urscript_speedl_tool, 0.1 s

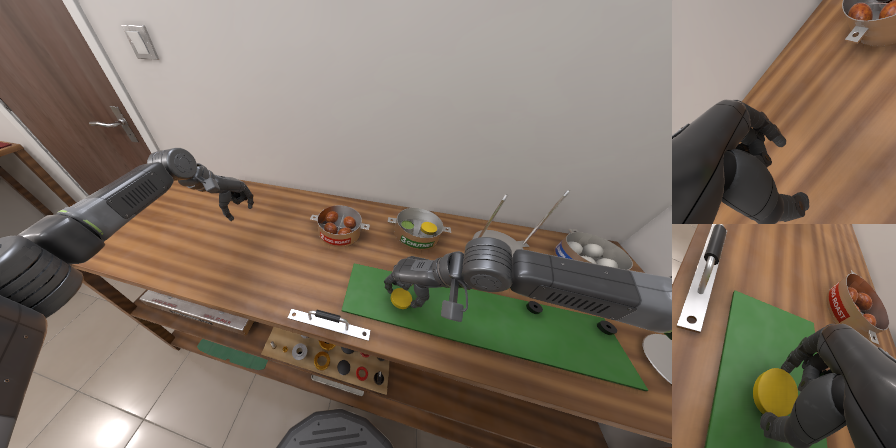R 164 501 281, 0 100 0, -80 0 60, 29, tips 15 16 124, 15 77 125, 7 44 68, -9 40 60, -21 39 55. L -291 442 534, 0 100 0, -57 0 -82, 35, tips 15 -12 124, 15 -81 125, 6 -43 74, -10 -40 66, -21 -39 60. Base. Head -6 39. Camera 540, 0 68 73, 100 -1 0

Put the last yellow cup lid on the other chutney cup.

speedl(in_tool([-0.083, 0.032, -0.078, 0.00, 0.00, 0.32]), a=5) # right
rq_move(215) # right
set_thumb([0.000, 0.000, 0.000]) # right
set_index([0.000, 0.000, 0.000]) # right
set_middle([0.000, 0.000, 0.000]) # right
set_ring([0.000, 0.000, 0.000]) # right
set_little([0.000, 0.000, 0.000]) # right
speedl(in_tool([0.000, 0.000, 0.000, 0.00, 0.00, 0.00]), a=5) # left
rq_move(161) # left
set_thumb([0.000, 0.000, 0.000]) # left
set_index([0.000, 0.000, 0.000]) # left
set_middle([0.000, 0.000, 0.000]) # left
set_ring([0.000, 0.000, 0.000]) # left
set_little([0.000, 0.000, 0.000]) # left
set_base([0.000, 0.000, 0.00])
set_head([0.00, 0.00])
